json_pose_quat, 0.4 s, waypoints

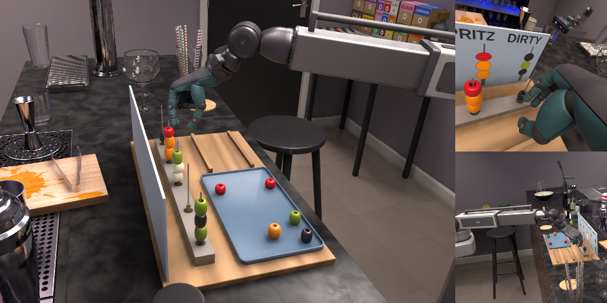R 693 -541 90, 24 14 -96, 51 -86 0, 25, tips 14 27 122, 24 68 123, 6 68 123, -9 32 78, -18 32 70. Base. Camera 1088 220 471, -50 -73 -47, -84 55 4
{"arm": {"position": [0.693, -0.541, 0.090], "rotation": [0.038, -0.955, -0.260, -0.139], "gripper": 0.025, "thumb": [0.014, 0.027, 0.122], "index": [0.024, 0.068, 0.123], "middle": [0.006, 0.068, 0.123], "ring": [-0.009, 0.032, 0.078], "little": [-0.018, 0.032, 0.070]}, "base": [0.000, 0.000, 0.000]}

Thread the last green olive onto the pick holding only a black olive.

{"arm": {"position": [0.672, -0.378, 0.089], "rotation": [0.023, -0.979, -0.168, -0.112], "thumb": [0.015, 0.027, 0.122], "ring": [-0.009, 0.031, 0.077], "little": [-0.018, 0.033, 0.070]}}
